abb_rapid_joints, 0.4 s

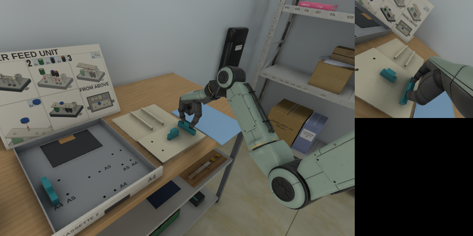R joints -9 14 107 11 -86 -17, 625 141 57, 1 0 -100, 88 47 0, 13, tips 20 33 149, 21 77 150, 8 52 90, -13 48 79. Torso joints 613. Camera 13 434 507, 78 -31 -55, -30 -95 12
MoveAbsJ [-8.5,14.3,106.8,11.5,-85.6,-17.0], vmax, fine, tool0;
g_MoveTo 12.6;
Set_thumb [19.6,33.0,148.7];
Set_index [20.8,77.1,150.3];
Set_middle [8.0,52.4,89.6];
Set_ring [-13.2,48.3,79.3];
Set_torso [613.0];

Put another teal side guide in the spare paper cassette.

MoveAbsJ [-8.5,14.5,107.1,11.5,-86.1,-16.8], vmax, fine, tool0;
g_MoveTo 0.0;
Set_thumb [20.6,42.7,146.2];
Set_index [21.8,68.0,147.8];
Set_middle [8.1,52.0,83.1];
Set_ring [-13.2,48.3,73.5];
